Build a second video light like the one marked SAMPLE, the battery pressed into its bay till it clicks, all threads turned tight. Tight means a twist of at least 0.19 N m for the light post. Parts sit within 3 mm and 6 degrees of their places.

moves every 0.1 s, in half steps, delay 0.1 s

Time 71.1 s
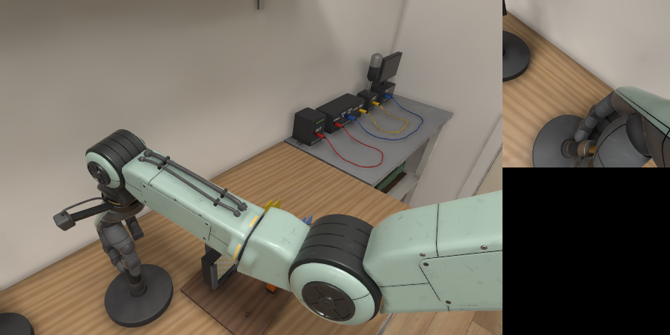C536 R443632350522593471441537572021t520535648i532572649m509577650r487552568e528577310

R509500506497576495500
R509500504497576495500
R509500504495576497500
R510500502495578497500
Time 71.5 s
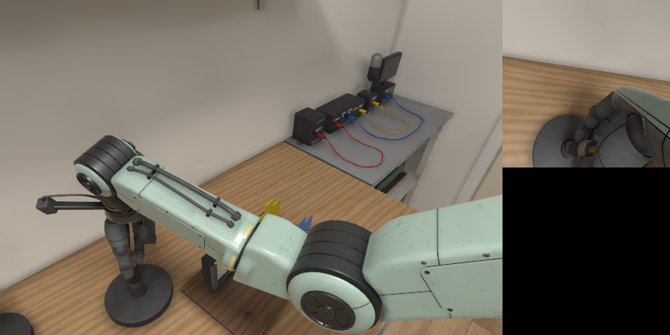C536 R444632350502593463492537593021t520535648i532572649m509577650r487552568e527578308

R510500500495578497500
R510500500494576499500
R508500500494574499500
R507500497494568499500
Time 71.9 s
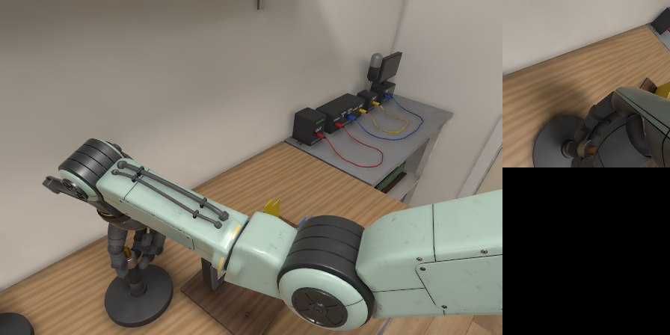C536 R444632350481593468545537581021t520534648i532572649m509577650r487552568e524575307

R507500497496550501500
R504500499496522501500
R504500501
hold
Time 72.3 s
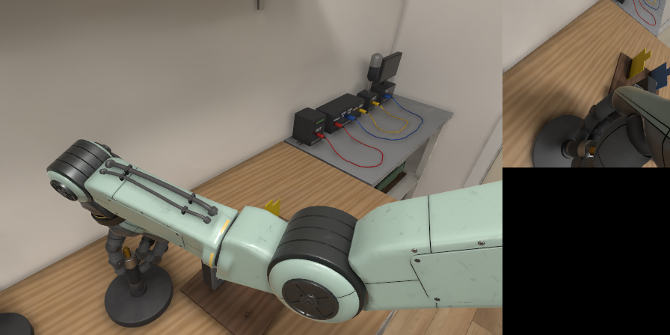C536 R444632350473593475567537565020t520534648i532572649m509577650r487552568e522572307

hold
Rt501514496i498494498m499491496
R504500501495496503500t500501500i500499500m500499500
R504500501495488503500t500499500i500501500m500501500
R501500502496476501500
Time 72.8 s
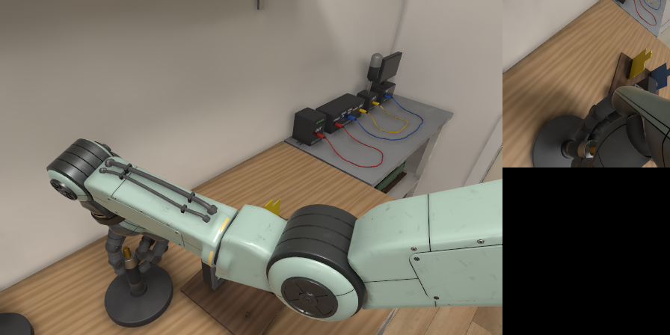C536 R444632350473593475566537565022t520533648i532572649m508577650r487552568e521571307

R500500502496452501500t500501500i500501500m500502500
R498500501496432501500t499501500i500502500m500502500
R496500501498424501500t499497500i500506500m500506500r500500501
R494500501500422500500t499496500i500511500r500498505
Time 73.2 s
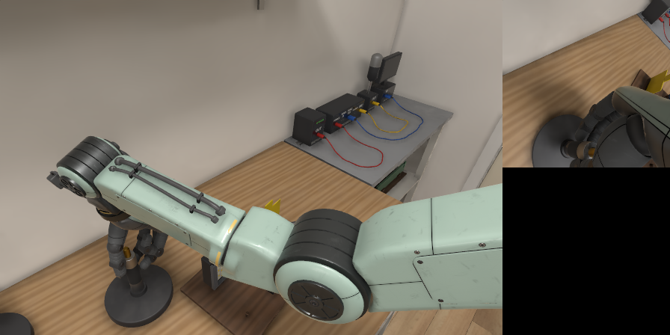C536 R444632350483592466542539582026t520530648i532574650m508578650r487552568e524574308

R494500499500430500500t499495500i499509500r500497508
R496500499498446501500t499498500i499504500r500497508
R498502500498468501500t500501500r500499506
R498500500500488500500r500500504
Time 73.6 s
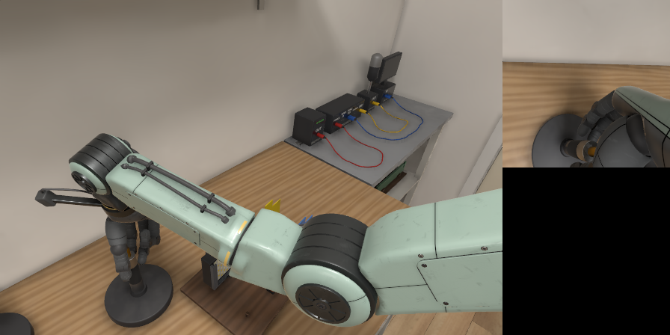C536 R444632350502592461496539592038t519526648i531584649m508584650r487549576e526576308

R500500500
Rr500500501
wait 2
Rt500502501i500499501m500497500
R499500498500500502500t500504501i500497501m500495500
